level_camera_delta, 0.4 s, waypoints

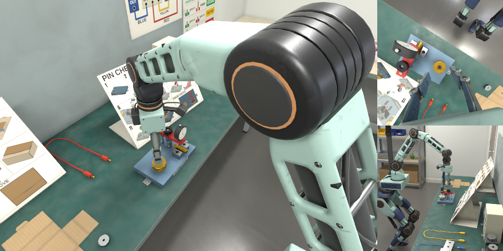R -95 513 434, -1 100 0, 21 1 -98, 62. Base. Camera 636, 1 68 73, 100 -1 0

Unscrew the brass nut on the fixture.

R503560502501500500500
